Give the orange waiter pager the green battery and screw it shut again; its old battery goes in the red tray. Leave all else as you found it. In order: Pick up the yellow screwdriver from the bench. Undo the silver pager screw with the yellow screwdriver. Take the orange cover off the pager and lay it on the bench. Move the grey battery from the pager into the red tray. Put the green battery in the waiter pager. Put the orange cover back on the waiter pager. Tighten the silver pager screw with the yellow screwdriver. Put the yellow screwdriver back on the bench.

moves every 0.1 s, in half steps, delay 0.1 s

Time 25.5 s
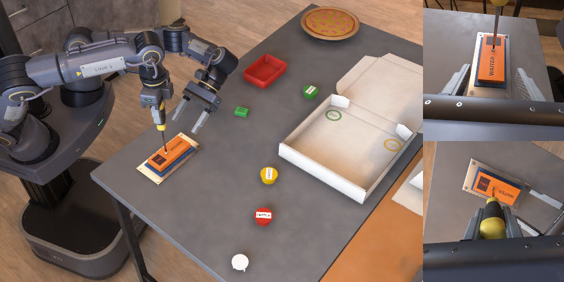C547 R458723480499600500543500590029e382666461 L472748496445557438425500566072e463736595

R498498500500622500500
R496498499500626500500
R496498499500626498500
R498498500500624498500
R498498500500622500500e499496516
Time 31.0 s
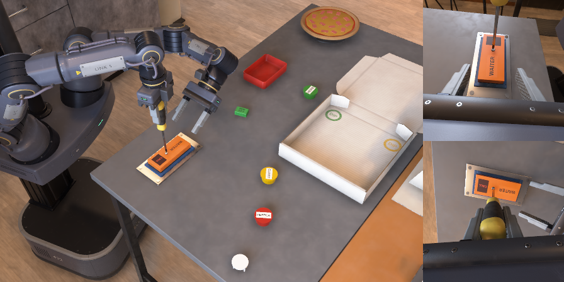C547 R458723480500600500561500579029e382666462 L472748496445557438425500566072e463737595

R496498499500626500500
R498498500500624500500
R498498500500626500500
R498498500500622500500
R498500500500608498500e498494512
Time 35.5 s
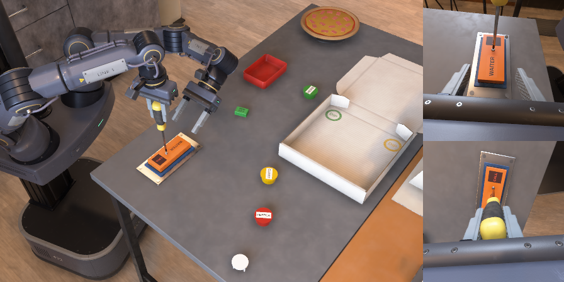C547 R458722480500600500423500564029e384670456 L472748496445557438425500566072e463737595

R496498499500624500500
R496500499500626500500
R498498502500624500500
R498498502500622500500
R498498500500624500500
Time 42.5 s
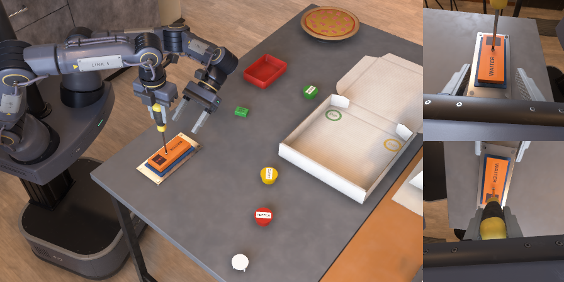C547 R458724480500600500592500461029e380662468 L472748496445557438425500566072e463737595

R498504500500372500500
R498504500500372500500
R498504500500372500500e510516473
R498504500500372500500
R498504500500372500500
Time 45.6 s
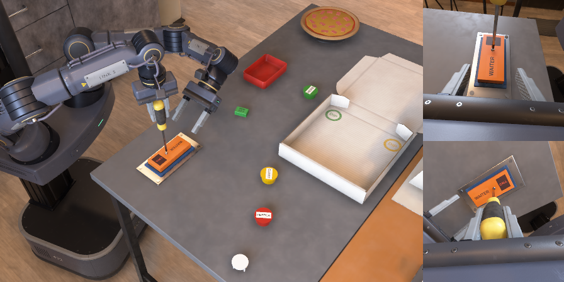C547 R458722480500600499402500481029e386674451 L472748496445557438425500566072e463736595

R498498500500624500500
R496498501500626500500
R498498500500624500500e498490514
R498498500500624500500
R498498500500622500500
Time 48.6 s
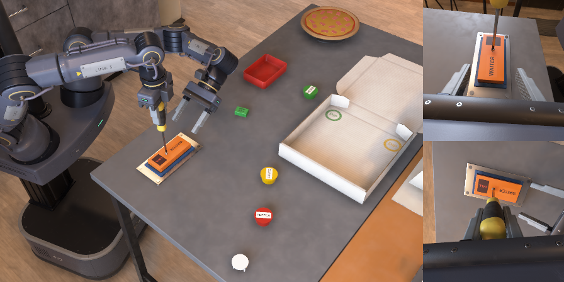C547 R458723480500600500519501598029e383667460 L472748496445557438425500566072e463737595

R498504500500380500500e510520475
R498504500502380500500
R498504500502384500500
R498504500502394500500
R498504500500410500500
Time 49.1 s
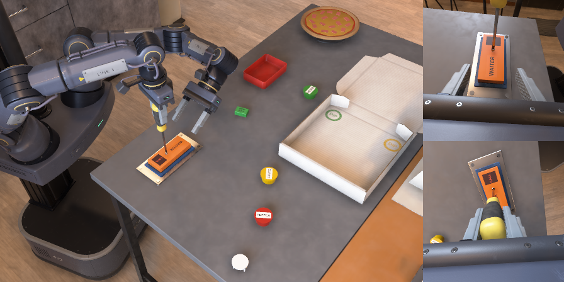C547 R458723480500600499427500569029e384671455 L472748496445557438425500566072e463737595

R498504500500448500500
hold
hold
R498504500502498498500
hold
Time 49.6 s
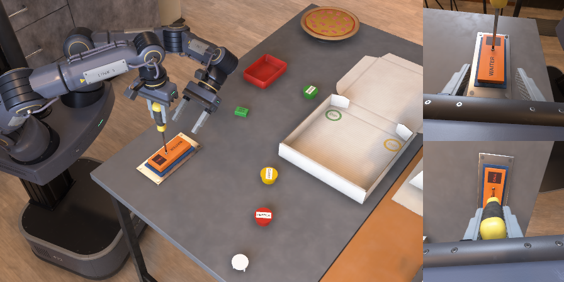C547 R458723480500600499414500551029e384672454 L472748496445557438425500566072e463737595

hold
R498498502500508500500
R498492500500524500500
R498490500500560500500
R498490500500592498500e498492510
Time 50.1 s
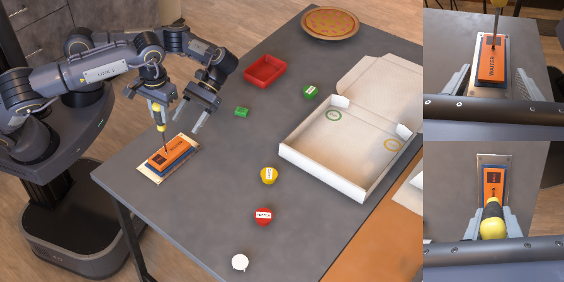C547 R458723480500600499426500567029e384671455 L472748496445557438425500566072e463737595

R498494502500610498500
R498498500502616500500
R498498500502614500500
R498496500500614500500
R498496500500616500500
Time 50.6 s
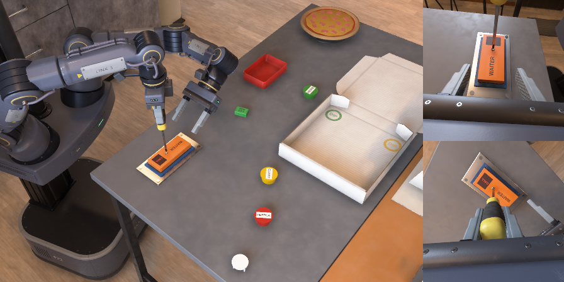C547 R458722480500600500515500599029e382667460 L472748496445557438425500566072e463737595

R498498500500618500500
R498500500500616500500e498492512
R498498500500616500500
R496498499500614500500
R496498499500616498500
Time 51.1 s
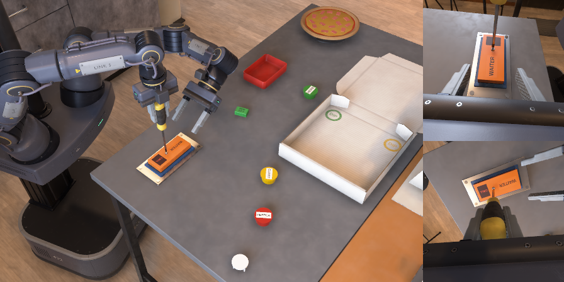C547 R458722480500600500593500538029e381664464 L472748496445557438425500566072e463736595

R498498502500616498500
R498498500500614500500
R498500500500598500500
R498502500500584500500e501500508
R496508499500550500500
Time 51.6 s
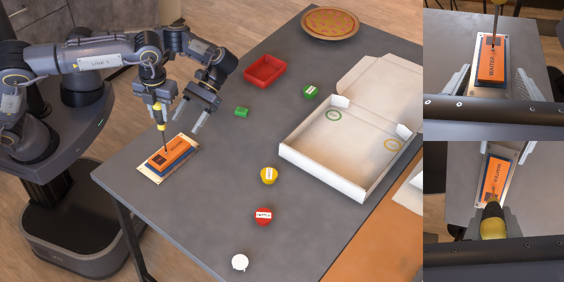C547 R458722480501600500587500450029e380662468 L472748496445557438425500566072e463737595

R498512500500520500500
hold
R498504500
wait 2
R498504500500476500500
R498504500500448500500
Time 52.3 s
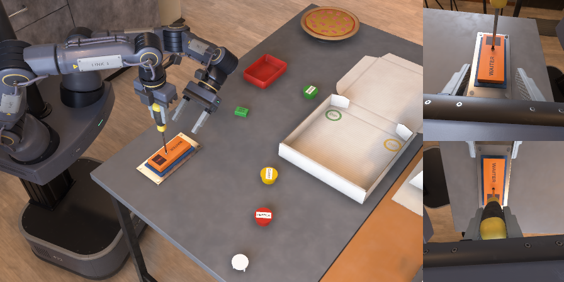C547 R458723480501600500582500443029e380662468 L472748496445557438425500566072e463737595

R498504500500416500500
R498504500500394500500
R498504500500380500500
R498504500500376500500
R498504500500374500500
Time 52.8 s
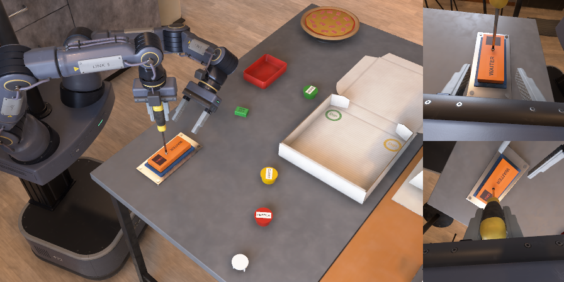C547 R458723480500600500598500521029e381664464 L472748496445557438425500566072e463737595

R498504500500374500500e510516473
R498504500500378500500
R498504500500374500500
R498504500500374500500
R498504500500376500500
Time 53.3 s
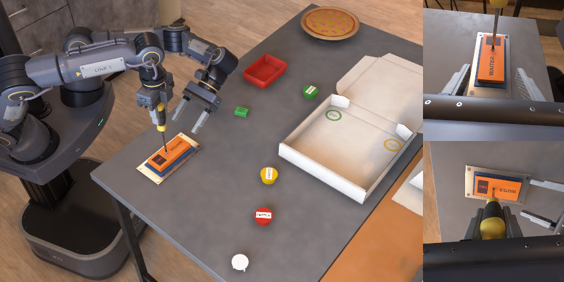C547 R458723480500600500527500596029e383667459 L472748496445557438425500566072e463737595

R498504500500376500500
R498504500500376500500e512522478
R498504500500376500500
R498504500500376500500
R498504500500378500500
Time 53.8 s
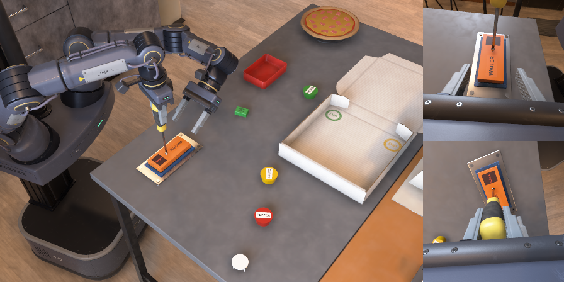C547 R458723480500600499428500570029e384671455 L472748496445557438425500566072e463737595

R498504500500376500500
R498502500500378500500e512522478
R498502500500374500500
R498502500500374500500
R498502500500378500500
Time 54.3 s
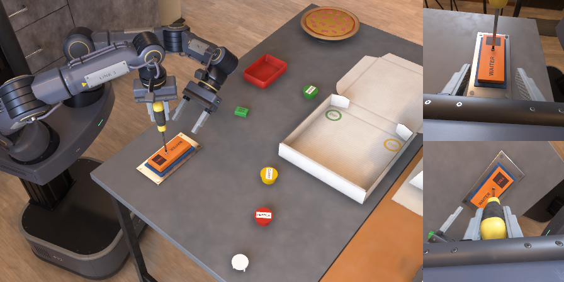C547 R458723480500600499405500470029e386676450 L472748496445557438425500566072e463737595

R498502500500390500500
R498502500502412500500e511522484
R498502500502444500500
hold
hold
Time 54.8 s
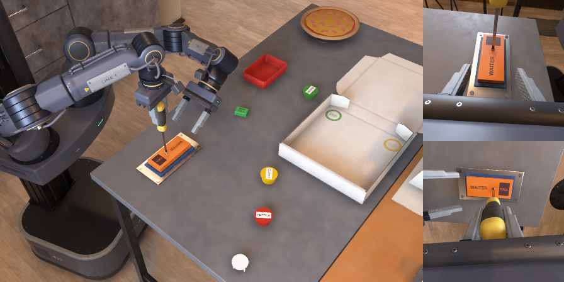C547 R458723480500600500449500414029e388679448 L472748496445557438425500566072e463736595

hold
R498496500
R498490500
R496474499
R488462496 L496500497
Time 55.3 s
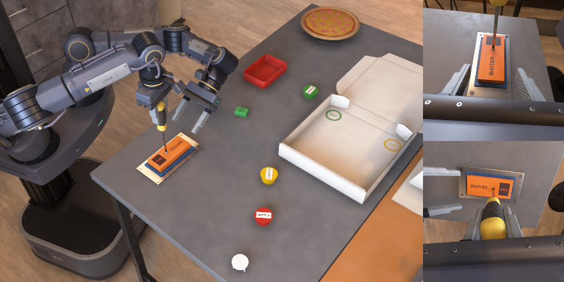C547 R458721480500600500450500414029e388678448 L472748496445557438425500566072e463737595

R466462484 L484512485
R440472470 L471526469500500498500
R418478456 L461538455
R403482448 L455544450
R399484447 L457544452
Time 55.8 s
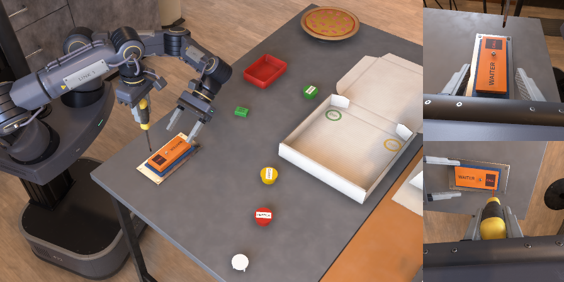C547 R443715472501600500450501414029e371671442 L465755488446557439425500566072e463740592

R401486449e391472482 L460538457
R419488460 L471528469502498500500
R442490470 L479520478
R470494485 L489510490
hold
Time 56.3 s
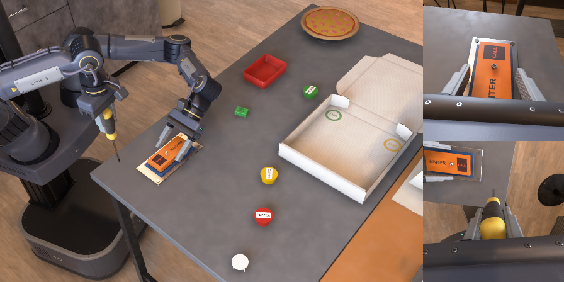C547 R426712462501600500450501414029e351666441 L458762480446558439425500566072e463744588

hold
L500498502500500498460
L498498502500500498460
L498498500500500500460
hold
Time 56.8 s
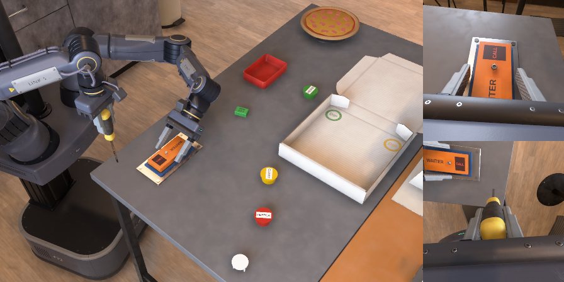C547 R426712462500600500450500413029e351666441 L458763480446558439425500566071e463744588

R498498502
L498498502498500500460
L498498502498500500490
L500498502500500500490
L500500502500500500490
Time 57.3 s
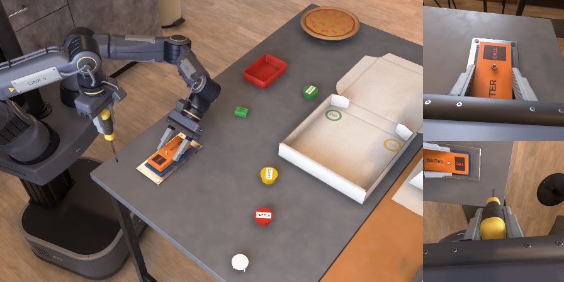C547 R426712462500600500450500414029e351666441 L458763480446558439425500566056e463744588

hold
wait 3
L498488500
L498478500
L502462498
L510454491
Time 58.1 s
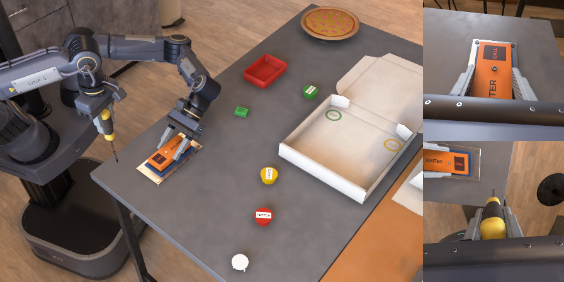C547 R426712462500600500450500414029e351666441 L458760480446558439425500566056e463742588

L529462472
L550480454
L564494442
L569500438
L564510444500500498500
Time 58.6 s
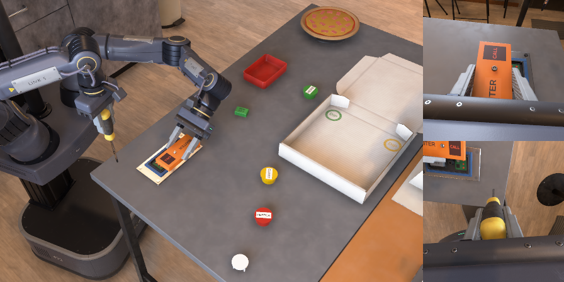C547 R426712462500600500450500414029e351666441 L470754470446557439425500566056e462736569

L552522454
L531534471
L512538488
L500526500
L499508504
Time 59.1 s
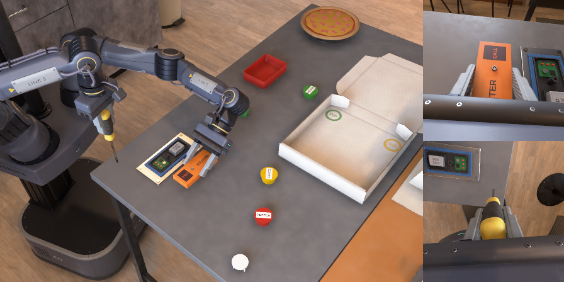C547 R426712462500600500450500413029e351665441 L479761462446558439425500566056e459736556

hold
hold
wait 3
L497498504
hold
hold
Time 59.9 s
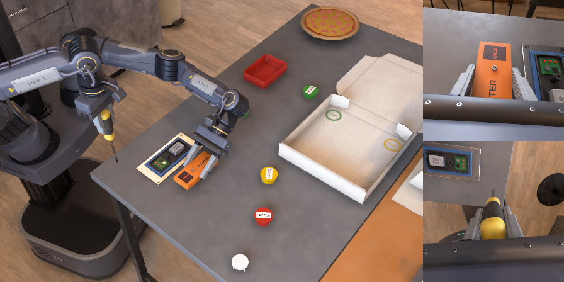C547 R426712462500600500450500414029e351665441 L479761462446558439425500566056e459736557

hold
L498510502
L498522502
L500526502
L500518502
L498508502
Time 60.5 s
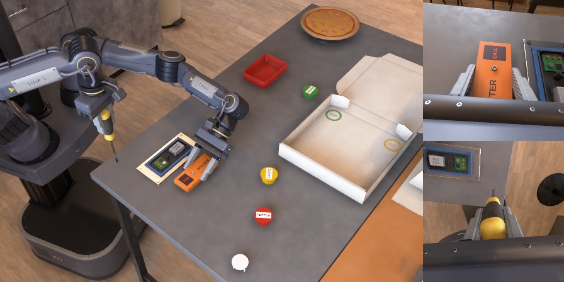C547 R426712462500600500450500414029e351665441 L479766462446558439425500566056e459738556

hold
hold
hold
L498498502500500500517
hold
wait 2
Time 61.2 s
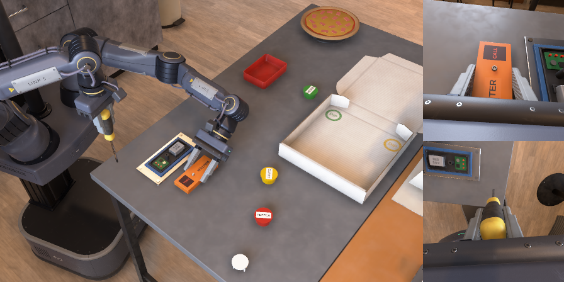C547 R426712462500600500450500414029e351665441 L479766462446558439425500566067e459739557

hold
hold
L505488509
L513470518
L519452532
L517444543
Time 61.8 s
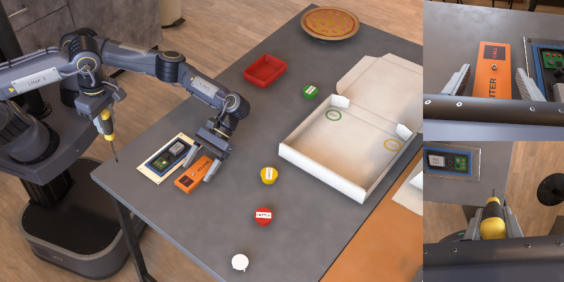C547 R426712462500600500450500414029e351665441 L481763464446558439425500566073e459736558

L506450564500500498473
L486460587503500496500
L469474604505500497500
L460480609505500497500
L461486599
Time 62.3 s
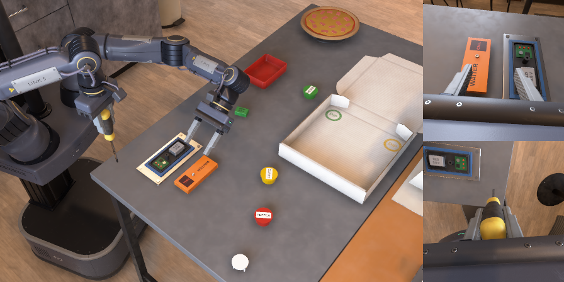C547 R426712462500600500450500414029e351665441 L479753484448561440425500566053e464734584

L467488576502502498500
L478492547
L489496520
hold
hold
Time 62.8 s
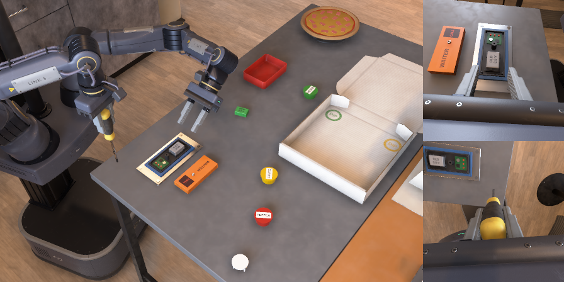C547 R426712462500600500450500414029e351666441 L473751498448562441425500566046e463735596

hold
hold
L489508490
L479522478
L469534467
L464540460500498502500
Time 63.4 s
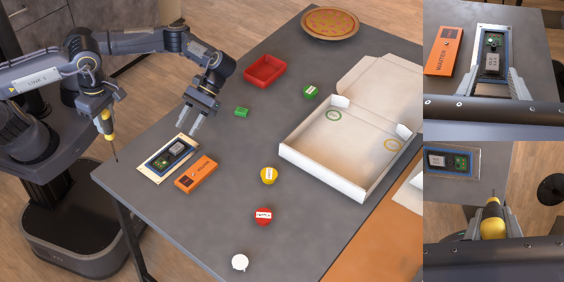C547 R426712462500600500450500414029e351666441 L470755494448562441425500566046e463737594

L467534464
L474528471
L481518481
L484514485
L491508492
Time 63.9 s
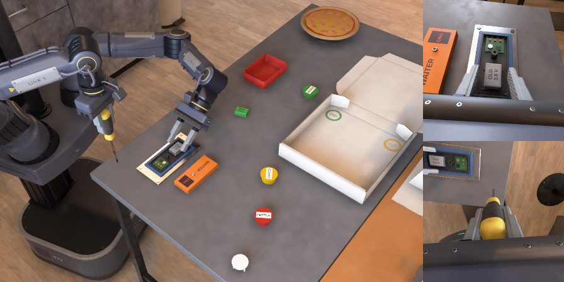C547 R426712462500600500450500414029e351666441 L464762487448561441425500566046e463741591

hold
hold
L498498502500500500460
L498498502500500500460
L498498502500500500460
L500498502500500500460
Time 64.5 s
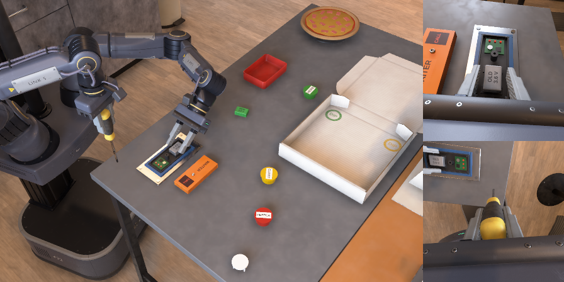C547 R426712462500600500450500414029e351666441 L464762486448561441425500566028e463741591

L500498502500500500472
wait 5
L500502502
L500506502
L500506500506500503500
L500504500511500510500
L502504500514500514500
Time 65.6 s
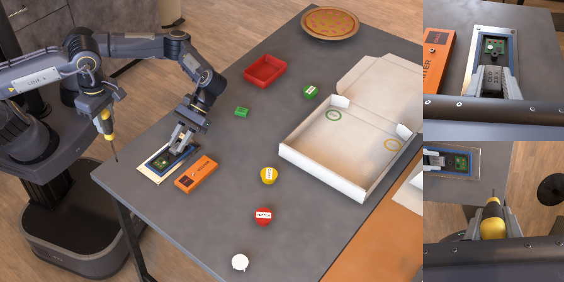C547 R425712462500600500450500414029e351666441 L464762486446561442425496566027e463741590

L502504500514500514500
L502504500512500512500
L500502500511500510500
L500500500507500507500
L500498500502500500500
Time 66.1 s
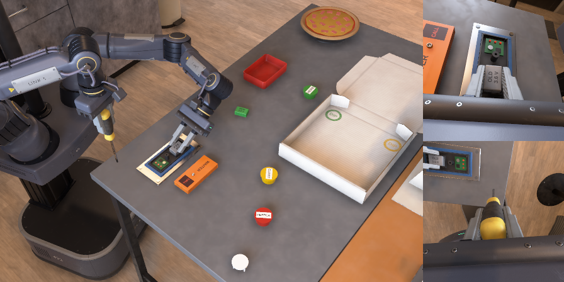C547 R426712462500600500450500414029e351666441 L464762486440560448426482565027e463739585

L498494500499500496500
L498490502495500493500
L497484504490500488500
L495482503486500486500
L495470503486500486500
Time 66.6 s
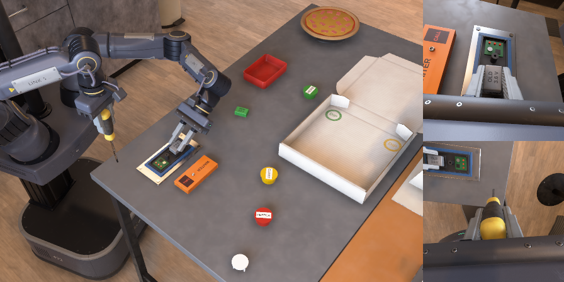C547 R426712462500600500450500414029e351666441 L464760486444562444425492566027e463739588

L496456501488500488500
L498446502
L498448502
L500468502
L500486500
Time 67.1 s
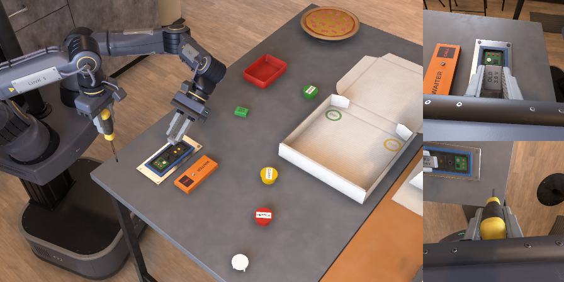C547 R426712462500600500450500414029e351666441 L464749486448562441425499566027e463733590

hold
hold
L511498520500494498500
L526498541500484498500
L549496569498474500500
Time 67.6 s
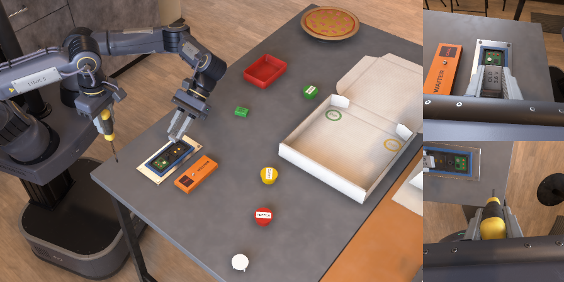C547 R426712462500600500450500414029e351666441 L467749490451562439421499562027e463733594

L563496587498466500500
L575496601500460500500e473504603
L576496606502458500500e468504596
L579496608500458500500e462500593
L579496610500458500500e459494587
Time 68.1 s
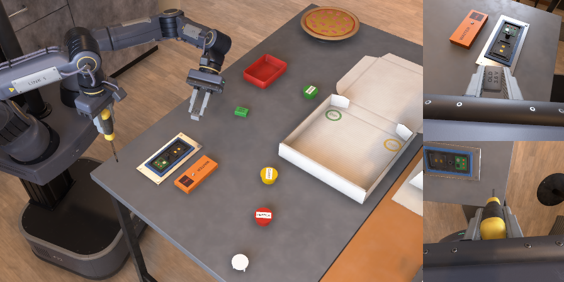C547 R426712462500600500450500414029e351665441 L485748515475562426405500532027e456734619

L579496610500458500500
L578496608500458500500
L578496608500458500500
L579496610500456500500
L579496610502458500500
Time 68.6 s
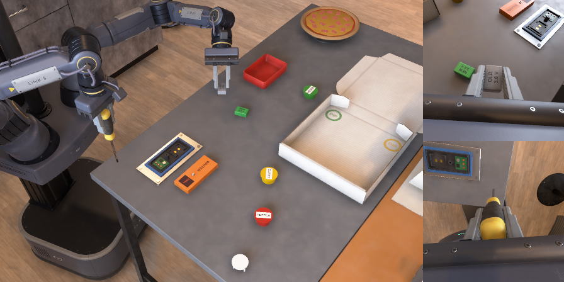C547 R426712462500600500450500414029e351665441 L506747543504561421400499495027e445731637

L578496608502458498500
L579496610500458498500
L577494610500458498500
L575494610500458500500
L568496602500462500500
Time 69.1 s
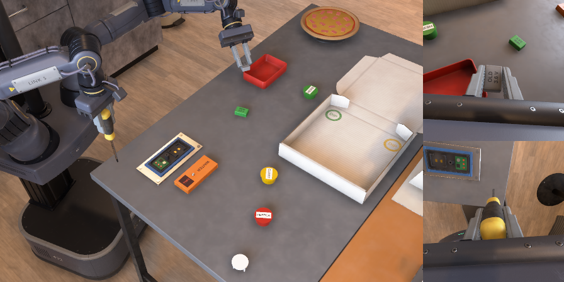C547 R426712463500600500450500414029e351665441 L526746572532562428409500459027e438728645

L554496580500470500500
L534498552502480498500
L516498525502488498500
L505498507500496500500
hold
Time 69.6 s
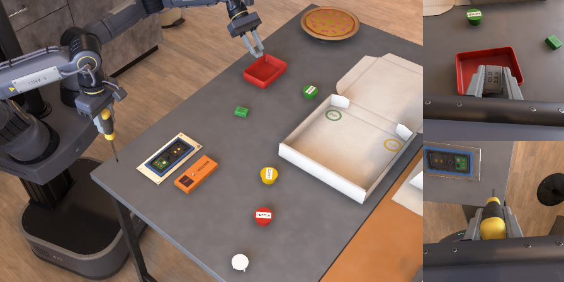C547 R426712463500600500450500414029e351665441 L535746584544562435417500444027e436727646

hold
hold
L496496499
L496496497
L494496497
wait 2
